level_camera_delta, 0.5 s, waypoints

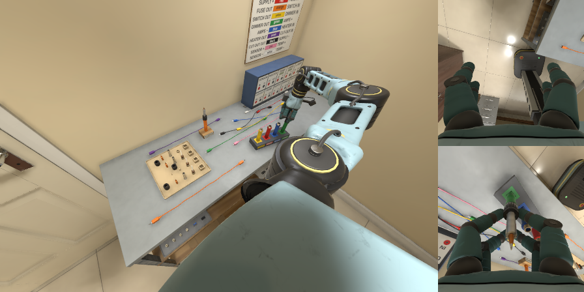R 343 486 607, -9 100 2, -25 -1 -97, 16, tips 19 -16 129, 19 16 130, -19 5 127, -19 -5 127. L -433 291 -79, 0 100 0, 62 0 78, 112, tips 19 66 131, 19 -66 131, -19 -66 131, -19 66 131. Base. Head -52 50. Camera 619, 0 76 65, 100 0 0

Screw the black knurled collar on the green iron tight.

R514500512500628500485t500526486i500461474m500472478r500528478 L499500499500500500500 B500500500 E501500
